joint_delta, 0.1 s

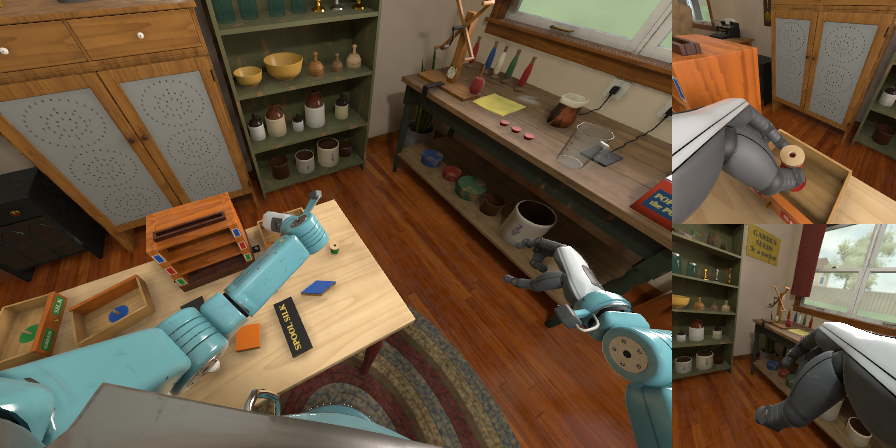R joints -14 25 14 125 35 -40 30, 453 -309 202, 51 43 -74, 85 -35 38, 41, tips 15 8 124, 15 85 125, 6 43 74. L joints 28 5 -32 77 -36 -84 137, 578 228 96, 68 1 -74, 3 -100 1, 13, tips 15 -26 124, 16 -63 125, 6 -45 64. Torso joints 379. Base. Camera 122 12 651, 64 10 -76, 15 -99 0

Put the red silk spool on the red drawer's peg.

R500500500500501501500501t500500500i500501500m500500500 L556458524354476510574487t501488497i502511497m500500500 B500500500
